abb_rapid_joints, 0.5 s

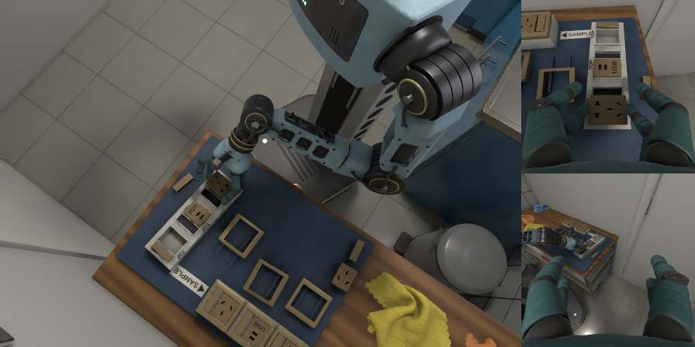R joints -11 43 53 133 -71 93 -121, 359 -300 409, 52 70 -49, 82 -57 5, 112, tips 19 -66 131, 19 66 131, -19 66 131, -19 -66 131. L joints 1 16 -47 118 -27 -89 154, 429 105 92, 64 21 -74, 31 -95 0, 70, tips 19 43 131, 19 -43 131, -19 -34 134, -19 34 134. Torso joints 736. Base. Camera 463 343 987, -15 -23 -96, -86 51 2
T_ROB_R: MoveAbsJ [-10.5,42.7,53.4,133.3,-71.1,93.4,-120.8], vmax, fine, tool0;
T_ROB_R: g_MoveTo 111.7;
T_ROB_R: Set_thumb [18.6,-65.8,131.2];
T_ROB_R: Set_index [18.6,65.7,131.2];
T_ROB_R: Set_middle [-18.6,65.7,131.2];
T_ROB_R: Set_ring [-18.6,-65.7,131.2];
T_ROB_L: MoveAbsJ [1.1,15.6,-46.8,117.9,-27.0,-89.0,154.0], vmax, fine, tool0;
T_ROB_L: g_MoveTo 69.6;
T_ROB_L: Set_thumb [18.6,42.9,130.9];
T_ROB_L: Set_index [18.6,-42.9,131.4];
T_ROB_L: Set_middle [-18.6,-33.9,134.1];
T_ROB_L: Set_ring [-18.6,33.6,134.1];
Set_torso [735.8];
Set_base [0.0,0.0,0.0];

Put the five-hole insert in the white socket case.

T_ROB_R: MoveAbsJ [-10.5,42.7,53.3,133.2,-71.1,93.4,-120.8], vmax, fine, tool0;
T_ROB_L: MoveAbsJ [0.3,15.9,-46.9,115.9,-27.5,-86.6,155.3], vmax, fine, tool0;
T_ROB_L: g_MoveTo 69.5;
T_ROB_L: Set_thumb [18.6,43.1,130.7];
T_ROB_L: Set_index [18.6,-43.2,131.4];
T_ROB_L: Set_middle [-18.6,-17.2,131.8];
T_ROB_L: Set_ring [-18.6,17.0,131.8];
Set_base [-0.1,-0.1,0.0];
